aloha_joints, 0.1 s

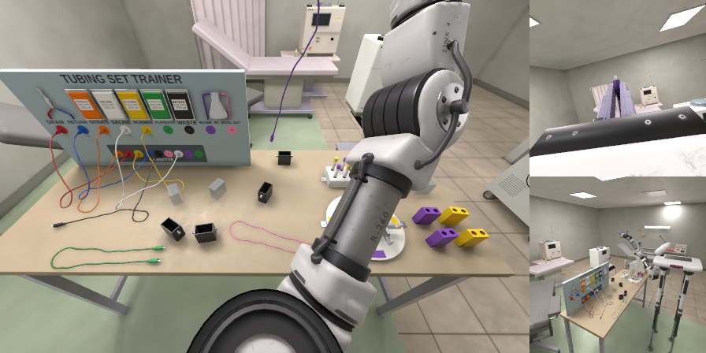R joints 42 118 -43 50 -128 34 22, 907 -155 878, 92 -1 38, -1 -100 -2, 10. Torso joints 684. Base. Head 0 45. Camera 251 1 628, 71 0 -71, 0 -100 0
[0.738, 2.062, -0.749, 0.880, -2.230, 0.588, 0.386, 0.09, 0.684, 0.000, 0.000, 0.000, 0.001, 0.786]

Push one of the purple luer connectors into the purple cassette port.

[0.738, 2.062, -0.749, 0.879, -2.228, 0.587, 0.383, 0.00, 0.684, -0.007, 0.030, 0.000, 0.003, 0.786]
